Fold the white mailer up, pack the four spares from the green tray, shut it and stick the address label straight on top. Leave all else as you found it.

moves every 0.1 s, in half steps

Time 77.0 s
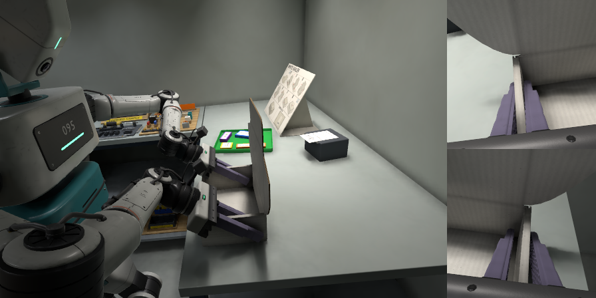C524 R517607367582558502503500400024e460547294 L514607426582557502503500400019e445556497

R500500500
hold
R500498500 L500494502500500500500
R500488500 L498468502500500504500
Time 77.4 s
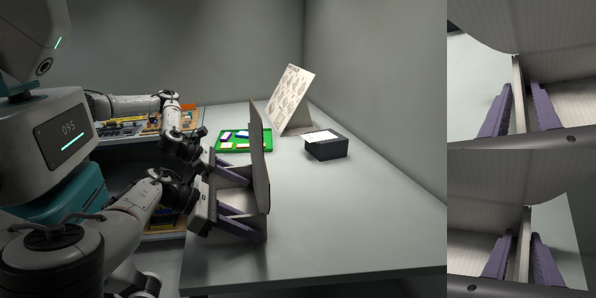C524 R517607367582558502503500400029e460547294 L514607426581558502502500400030e445555497

R498472500500500500500 L492438502500498510500e504458504
R492462500500500504500 L474414503499498522500e504432504
R486458500500500510500 L458404513497496532512
R480452500500500516500 L461424553495492530500
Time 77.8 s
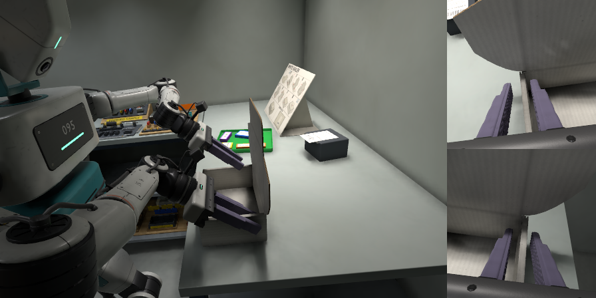C524 R515599367580560502503500400029e459543292 L509590427572570503504500400030e445543499

R474448499500500520500e494450492 L474452595493488524526
R470446497499500522500 L481476622491480524500
R468446491499500522500 L485492628491474528529
R471456473500502520500 L495506628493466530500
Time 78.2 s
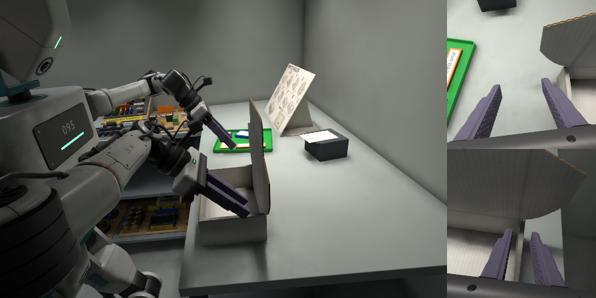C524 R509587366569572502503500400029e457533290 L504583452556583507518496402069e430539512

R473468457500502514504 L505518630493460528514e468494519
R473480447500502510500 L517526628495454522500
R471488441502502510507 L529526625498450514514
R471494439500500510500 L539528621500448510500
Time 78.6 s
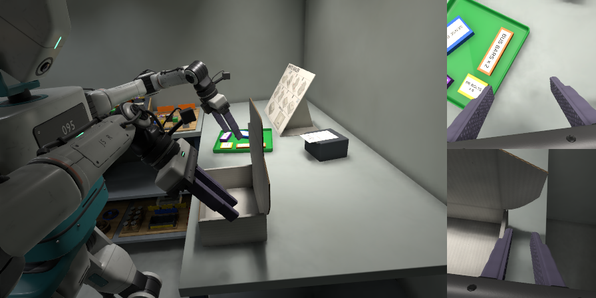C524 R503582356562578502502501400029e450530280 L507588480537591518550497414097e426539514

R471498439498500510509e455494449 L545526621502446504514
R471500443498500508500 L543520623504448502500
R473500445498500506500 L541512623504454498511
R475498451 L539510621504464498500e522498485
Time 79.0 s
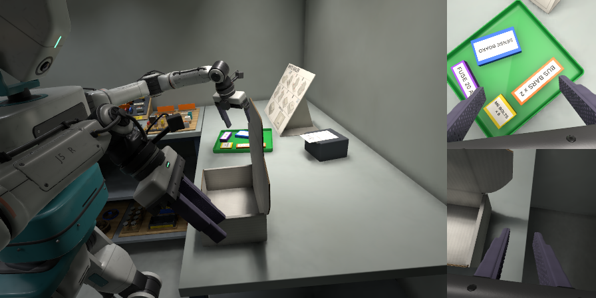C524 R496582343558582502503500400038e440530269 L517592507524592530579499439122e430540512

R477496459 L533510617504474498506e520498486
R481496468 L524508597504486498500e514502490
R487496476 L516508570504494498500e512500492
R492498486 L511506536504498498500
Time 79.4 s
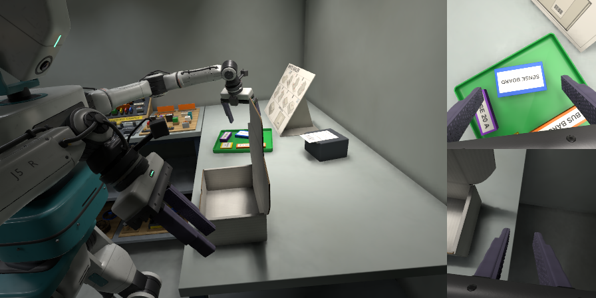C524 R492581335558582501503500400038e432531263 L521594528520592534587500450128e434540509

hold
hold
hold
L504528506500498500496
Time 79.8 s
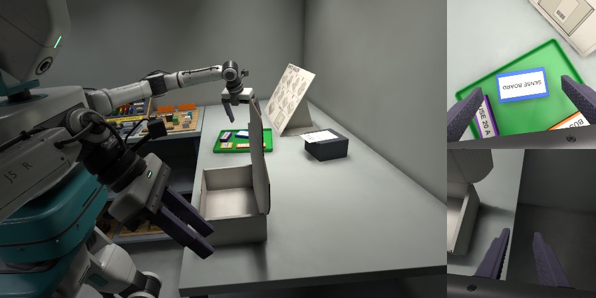C524 R492581335557582501502500400038e431532262 L522594529520591535587500450128e434540509

L508554510500498500495
L508560508500498500500
L504550504
L500540502
